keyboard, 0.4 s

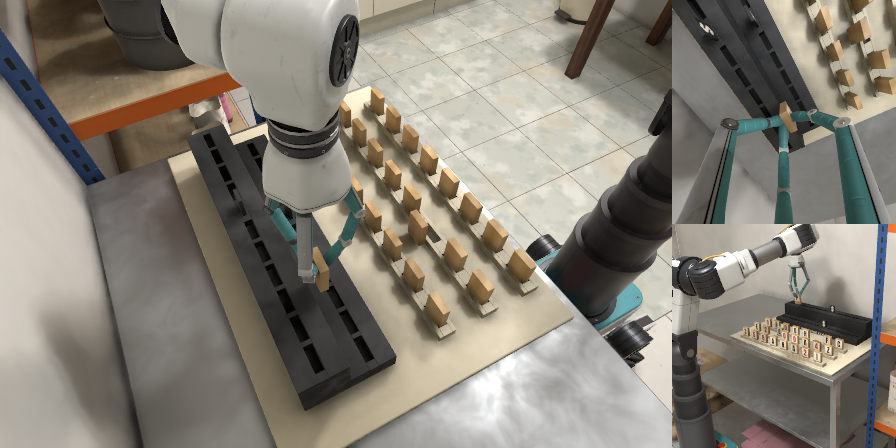R -49 466 275, -5 100 -3, 83 3 -55, 5, tips 0 -5 198, 15 9 200, -4 2 198. Base. Camera 1457, -4 81 58, 100 5 0

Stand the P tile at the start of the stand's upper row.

> a4 f8 s64 x2
